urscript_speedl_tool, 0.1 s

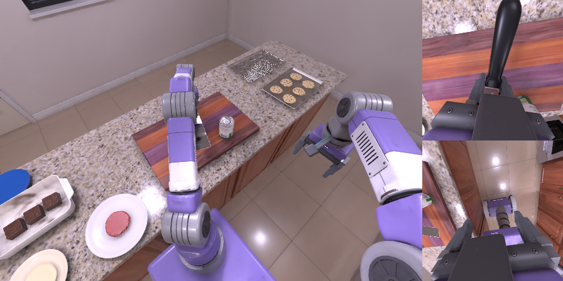R 311 495 266, 0 100 0, 64 0 -76, 94. L -115 684 686, -3 99 10, 95 0 31, 33. Camera 839, 0 82 57, 100 0 0

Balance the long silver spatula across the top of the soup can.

speedl(in_tool([0.000, 0.000, 0.000, 0.00, 0.00, 0.00]), a=5) # right
rq_move(0) # right
speedl(in_tool([-0.088, 0.168, -0.095, -0.02, 0.00, 0.51]), a=5) # left
rq_move(253) # left
